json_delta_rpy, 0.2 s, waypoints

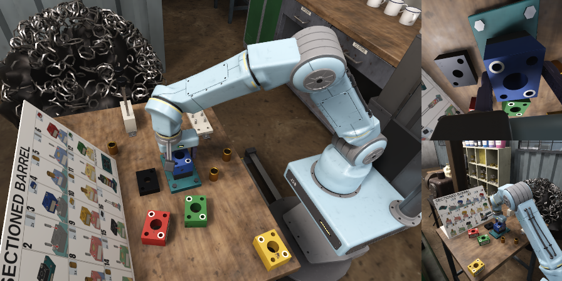R 598 -134 68, 0 0 -100, -100 2 0, 63. Base. Camera 702 363 667, -29 -64 -72, -93 35 7

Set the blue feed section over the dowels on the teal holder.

{"arm": {"position": {"x": 1.0, "y": -0.3, "z": 13.0}, "rotation": {"roll": 0.0, "pitch": 0.1, "yaw": 0.0}}}
